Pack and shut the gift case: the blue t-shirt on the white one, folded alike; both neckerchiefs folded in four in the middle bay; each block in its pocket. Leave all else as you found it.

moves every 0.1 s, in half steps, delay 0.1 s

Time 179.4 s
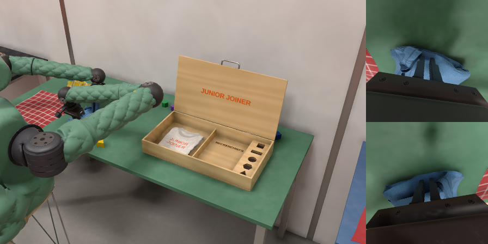C535 R360792675508597523413496549013e466709609 L376791702485597481587504451013e262714699

R486498507 L484500506
R487498506 L487500506
hold
L499498497
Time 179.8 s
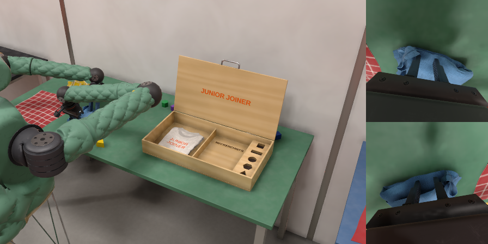C535 R358792676508597523413496549033e464709611 L374791703485597481587504451033e260714699

hold
hold
hold
hold
R492498502500500500520 L491500503500500500520
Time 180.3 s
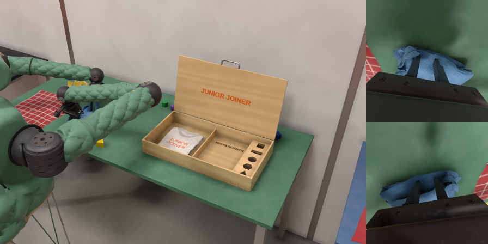C535 R358792676508597523413496549033e464709611 L374791703485597481587504451033e260714699

R484498506 L484500506
R487498506 L487500506
hold
hold
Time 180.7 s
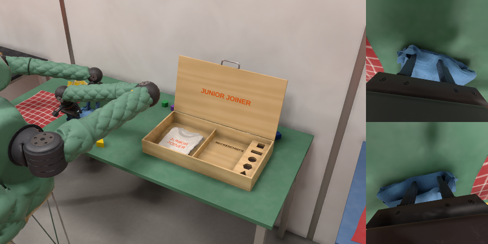C535 R356792677508597523413496549053e462710612 L372791705485597481587504451053e258714699

hold
hold
hold
hold
R493498503500500500520 L490498501501500503520
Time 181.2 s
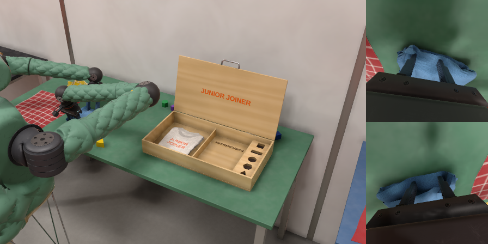C535 R356792677508597523413496549053e462710612 L372791705485597481587504451053e257714699

R486498507 L484498506
R487498506 L487500506
L494500501500500500500
hold
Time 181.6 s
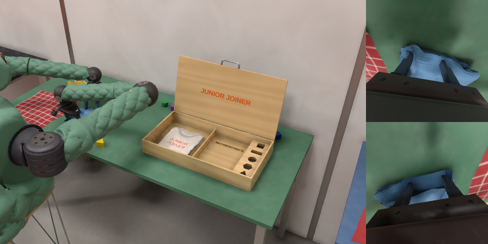C535 R354792679508597523413496549073e460710614 L370791706484597481587504451072e256714698

hold
L499500497
hold
hold
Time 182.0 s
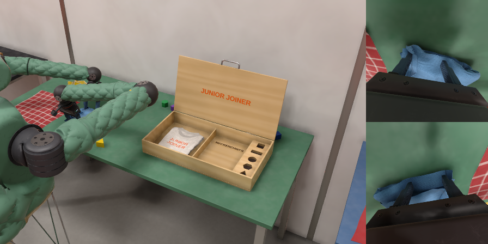C535 R354792678508597523413496549073e460710614 L370791706485597481587504451072e256714698

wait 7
R501496498 L499496497
R499484497e496496502 L498486499
R498470499e499486502 L497472498
R498454499e499480502 L497456498e502488501
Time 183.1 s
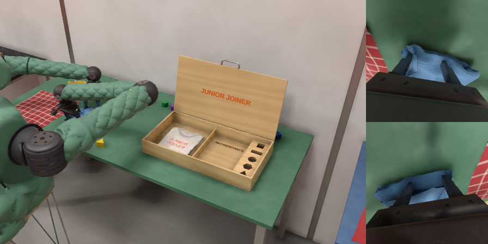C535 R354789679508597523413496549073e460707614 L370789706484597481587504451073e255712698

R501446496502500501500e505480496 L501446496502500501500e506484502
R511434491506500506500 L513432492506500506500
R524444482508500513500 L525444480507500514500
R541454474509500516500 L539454473508500517500
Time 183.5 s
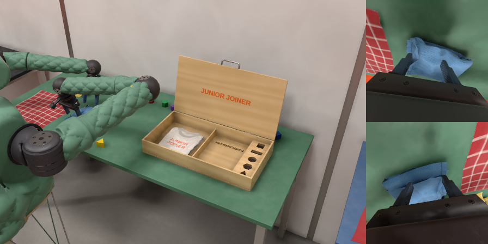C535 R356778677504596526413490548073e466702609 L372777705480597484587510451073e259707699

R549468470509500516500 L550466468509500516500e578478509
R551484467509500518500e576526433 L551480467511500519500
R549492465512500522500e577534424 L551490467512500522500
R552496465512500522500e577536417 L553496463513500520500
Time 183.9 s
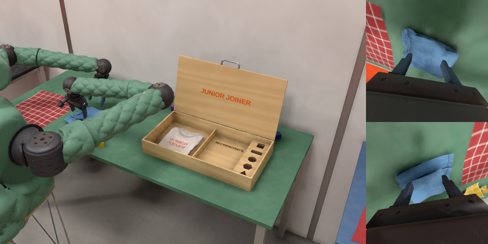C535 R367773671491594533415475547073e482705595 L383773698467594491584525453073e276701701

R553500463511500519500e571540415 L553500463511500519500e603486496
R547496469511500517500e559532422 L548494467511500517500e599462491
R539498470507500514500 L541496470508500513500e590454487
R530498477505500511500 L530498477506500509500e573466488
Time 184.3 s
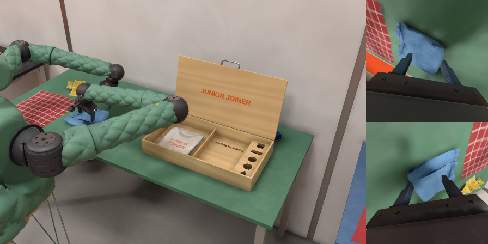C535 R377774664479589540420461545073e496711578 L393773692455589497580539455073e295693699

R523498484503500507500 L522498486503500507500e554482490
L509498494e532496495
R501500498
hold
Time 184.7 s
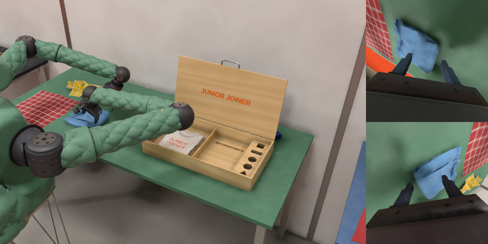C535 R380774662476588541421458544073e499713573 L396773690452588498579542456073e301689698

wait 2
L499496497
L498496499
R498498499
hold
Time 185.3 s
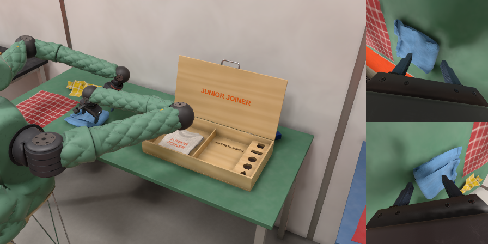C535 R380774662476588541421458544073e499713573 L396773690452588498579542456073e301689698

L497498498
hold
hold
R501502498502500501473 L499502497502500501473
